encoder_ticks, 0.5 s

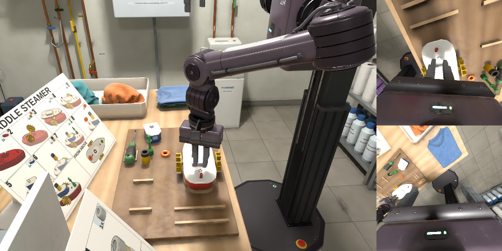R joints 163 29 -129 111 -74 58 -170, 396 -150 437, 0 0 -100, -53 -85 0, 110. L joints 108 66 -127 110 -68 0 -159, 420 330 98, 0 0 -100, 93 -35 0, 17. Torso joints 755. Base. Camera 498 950 615, -6 -84 -53, -100 7 0
3907,2373,576,3316,1208,2707,117,110,3281,2794,604,3301,1269,2050,244,17,755,0,0,2048

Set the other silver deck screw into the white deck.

3907,2372,576,3316,1208,2707,117,110,3249,2751,689,3367,1224,2044,779,17,755,0,0,2048
